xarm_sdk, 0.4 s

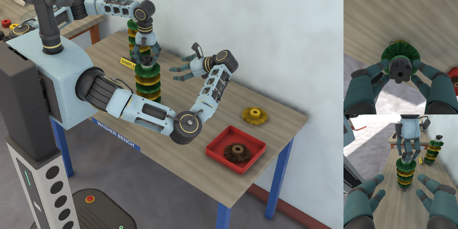R 469 -192 300, -14 87 -47, 99 16 0, 67, tips 19 -41 131, 19 42 131, -19 42 131, -19 -42 131. L 468 1 256, 0 0 -100, 58 -82 0, 46, tips 18 32 131, 19 -31 131, -19 -32 131, -19 31 131. Base. Camera -528 -1114 1244, 54 53 -66, 69 -72 0
right.set_servo_cartesian([469.4, -192.3, 300.0, 179.7, -62.0, 99.2])
right.set_gripper_position(510)
right.move_thumb(18.6, -41.4, 131.4)
right.move_index(18.6, 41.8, 131.1)
right.move_middle(-18.6, 41.7, 131.0)
right.move_ring(-18.6, -41.9, 130.9)
left.set_servo_cartesian([468.4, 0.8, 256.4, -180.0, 0.1, 35.2])
left.set_gripper_position(353)
left.move_thumb(18.4, 31.8, 130.6)
left.move_index(18.6, -30.7, 131.2)
left.move_middle(-18.6, -32.1, 130.7)
left.move_ring(-18.6, 30.6, 130.8)
base.move(0.0, 0.0, 0.0)

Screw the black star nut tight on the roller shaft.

right.set_gripper_position(513)
right.move_thumb(18.6, -41.6, 131.4)
right.move_index(18.6, 42.1, 131.1)
right.move_middle(-18.6, 42.2, 131.0)
right.move_ring(-18.6, -41.7, 130.9)
left.set_servo_cartesian([467.9, 1.2, 256.2, -179.9, 0.0, 83.7])
left.set_gripper_position(332)
left.move_thumb(18.7, 29.9, 131.2)
left.move_index(18.6, -29.9, 131.6)
left.move_middle(-18.6, -30.3, 131.2)
left.move_ring(-18.6, 30.0, 130.8)
base.move(-0.1, -0.2, 0.0)
